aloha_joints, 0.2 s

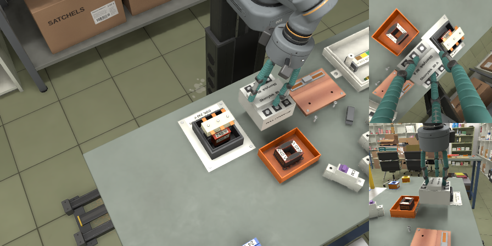R joints -13 59 5 114 -32 57 128, 407 -259 1184, 0 -31 -95, 0 -95 31, 64. Torso joints 888. Camera 876 -695 2072, -48 20 -86, 47 88 -5
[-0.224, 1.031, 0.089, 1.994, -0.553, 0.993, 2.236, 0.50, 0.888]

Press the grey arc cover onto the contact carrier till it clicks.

[-0.147, 0.991, 0.074, 1.862, -0.566, 1.157, 2.097, 0.47, 0.888]
